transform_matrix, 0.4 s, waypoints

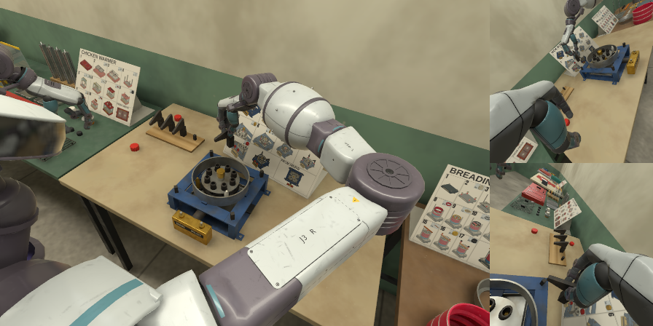R 798 42 194, 1 3 -100, 45 89 3, 5, tips 22 45 153, 33 71 154, 8 70 154. L 496 438 240, 0 1 -100, -82 57 0, 20, tips 22 -30 153, 23 -87 155, 9 -54 93. Base. Camera 102 -350 768, 67 30 -68, 46 -88 6
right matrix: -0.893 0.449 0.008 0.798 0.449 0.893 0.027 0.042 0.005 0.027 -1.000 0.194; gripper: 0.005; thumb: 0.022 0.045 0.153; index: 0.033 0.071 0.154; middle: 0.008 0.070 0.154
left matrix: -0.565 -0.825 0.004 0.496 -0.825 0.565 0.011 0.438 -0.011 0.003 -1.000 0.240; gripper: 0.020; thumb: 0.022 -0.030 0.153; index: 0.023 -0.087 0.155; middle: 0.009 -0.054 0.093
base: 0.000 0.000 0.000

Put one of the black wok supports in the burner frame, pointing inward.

right matrix: -0.740 0.672 0.008 0.760 0.672 0.739 0.042 -0.091 0.022 0.036 -0.999 0.196; gripper: 0.000; thumb: 0.024 0.063 0.147; index: 0.032 0.062 0.151; middle: 0.008 0.062 0.150
left matrix: -0.564 -0.826 0.005 0.496 -0.825 0.564 0.013 0.438 -0.014 0.003 -1.000 0.241; thumb: 0.022 -0.029 0.153; index: 0.022 -0.086 0.155
